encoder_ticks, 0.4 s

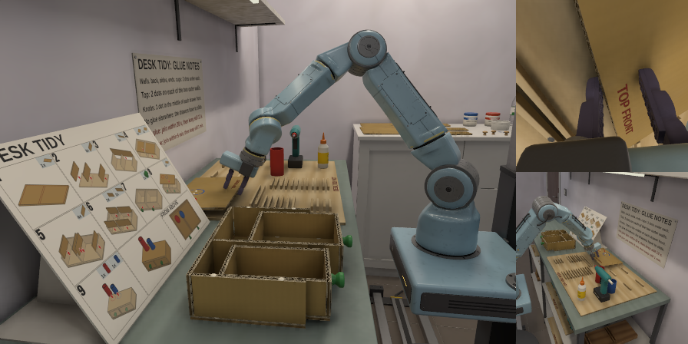R joints 23 32 36 106 -51 34 -61, 620 26 890, 40 1 -91, 91 2 40, 31. Torso joints 405. Base. Camera 381 976 1205, 18 -95 -26, -98 -18 -3
2314,2408,2461,3252,1467,2435,1350,31,405,0,0,2048

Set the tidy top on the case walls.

2326,2393,2474,3249,1478,2441,1336,0,404,0,0,2048
